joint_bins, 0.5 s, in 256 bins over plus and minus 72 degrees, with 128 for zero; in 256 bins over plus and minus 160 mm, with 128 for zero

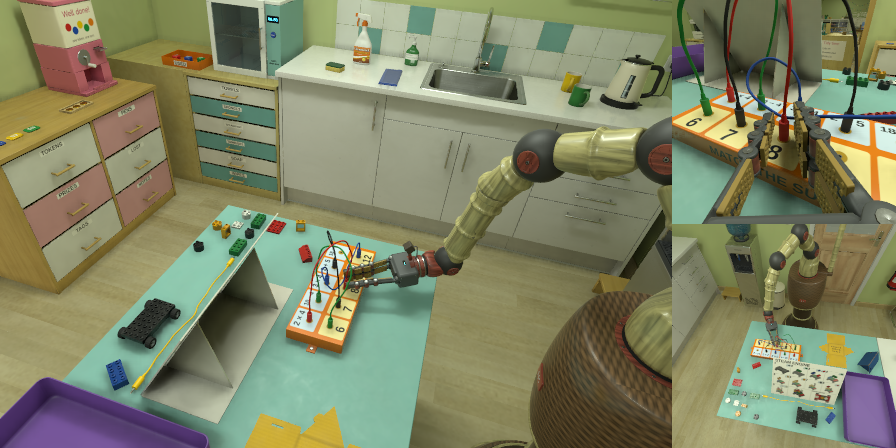R joints 31 44 62 61 116 73 10, 697 -125 68, 85 49 -18, 50 -86 5, 24. Torso joints 260. Base. Camera 486 689 887, 25 -76 -60, -93 -36 6

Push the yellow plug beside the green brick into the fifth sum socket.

128 99 129 154 112 108 135 59 128 128 128 128
